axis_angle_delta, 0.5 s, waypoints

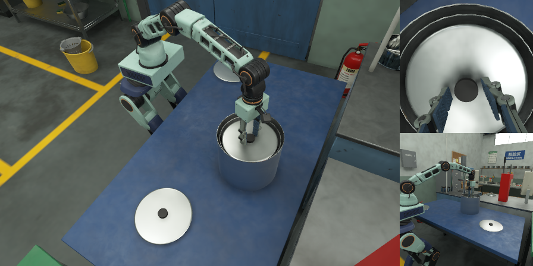R 652 -234 203, 1 -1 -100, -35 -94 0, 52. Base. Camera 865 -817 971, -38 51 -77, 86 51 -9

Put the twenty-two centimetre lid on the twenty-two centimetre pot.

position: -1.1 -1.9 5.6; rotation: -0.04 -0.07 -1.00 1.8; gripper: 5.8
